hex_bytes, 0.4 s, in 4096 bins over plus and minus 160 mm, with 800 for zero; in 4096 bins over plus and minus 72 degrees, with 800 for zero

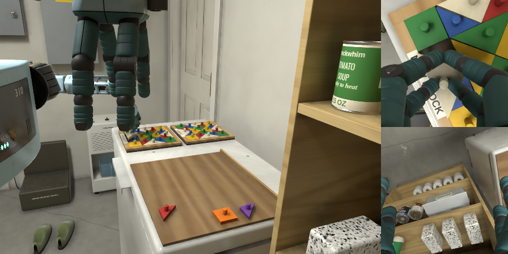R -76 75 307, 0 100 0, -3 0 100, 112, tips 19 -66 131, 19 66 131, -19 66 131, -19 -66 131. L -250 409 1174, 3 91 42, 100 0 -6, 0, tips 19 6 130, 19 -7 130, -19 -13 131, -19 11 132. Base. Camera 473, 1 32 95, 100 -2 0

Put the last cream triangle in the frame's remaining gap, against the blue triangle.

8008008008008008000008008008008008008008008008008008008007B77F5893800800800FFF800800800800800800800800800800800800800800800
